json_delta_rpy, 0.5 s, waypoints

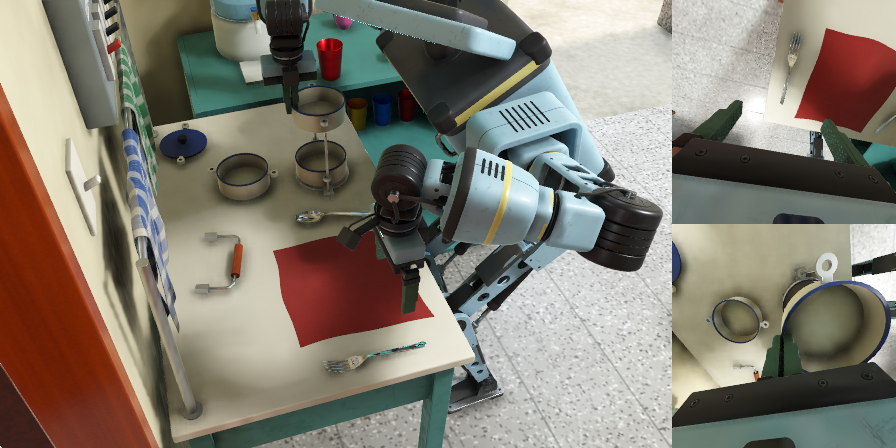R 432 -120 327, 1 1 -100, -100 9 -1, 3. L 395 431 344, 0 0 -100, 0 -100 0, 110. Base. Camera 662 1095 1145, -18 -70 -69, -96 28 -3

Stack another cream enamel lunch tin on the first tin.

{"right": {"position": {"x": -0.6, "y": -0.5, "z": -7.8}, "rotation": {"roll": 0.1, "pitch": 0.1, "yaw": 0.1}, "grip": 0.00}, "left": {"position": {"x": -0.1, "y": 0.1, "z": 0.3}}}
